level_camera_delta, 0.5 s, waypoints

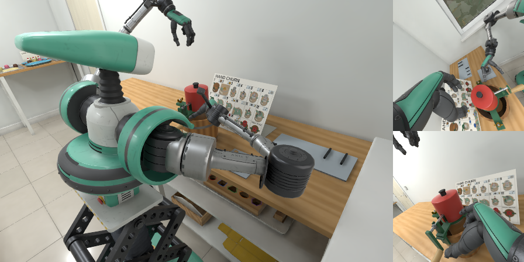R -28 426 879, -65 50 57, 59 -13 80, 63, tips 15 -6 124, 15 100 125, 6 44 74, -10 40 66, -21 39 59. L -74 166 1050, 4 100 2, -86 3 50, 43, tips 15 -18 124, 23 -75 125, 6 -76 126, -10 -40 66, -22 -39 59. Base. Camera 669, -5 52 86, 100 9 0

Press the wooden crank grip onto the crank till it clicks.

R593413539489494438501t500499500i500501500m500500500r500500500l501500500 L500501500500500500501t500500500i500500500m500500500r500499500l500500500 B500500500
